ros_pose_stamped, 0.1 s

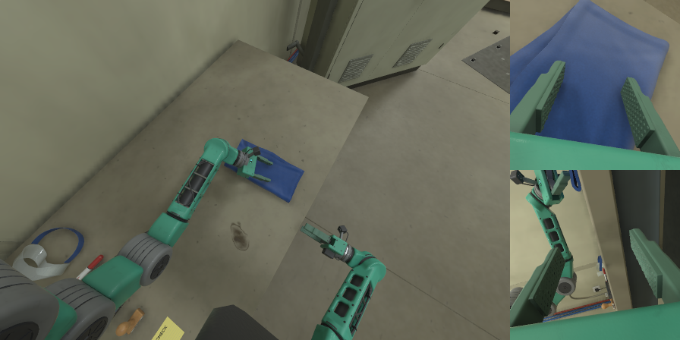R 379 -115 835, -1 99 -11, 0 -11 -99, 78. L 494 121 855, 34 -74 -58, -91 -42 0, 66. Base. Camera 246 31 1537, 30 20 -93, 55 -83 0
right_pose: {position: {x: 0.3792, y: -0.1147, z: 0.8346}, orientation: {x: -0.743, y: -0.005, z: 0.004, w: 0.669}}
right_gripper: {position: 0.0776}
left_pose: {position: {x: 0.4936, y: 0.1214, z: 0.8553}, orientation: {x: 0.748, y: -0.479, z: 0.386, w: 0.251}}
left_gripper: {position: 0.0664}
base: {forward: 0.0000, left: 0.0000, turn_left: 0.000}

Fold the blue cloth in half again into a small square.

right_pose: {position: {x: 0.3793, y: -0.1146, z: 0.8347}, orientation: {x: -0.743, y: -0.005, z: 0.004, w: 0.669}}
left_pose: {position: {x: 0.4936, y: 0.1213, z: 0.8493}, orientation: {x: 0.748, y: -0.479, z: 0.386, w: 0.250}}
base: {forward: 0.0000, left: 0.0002, turn_left: 0.000}
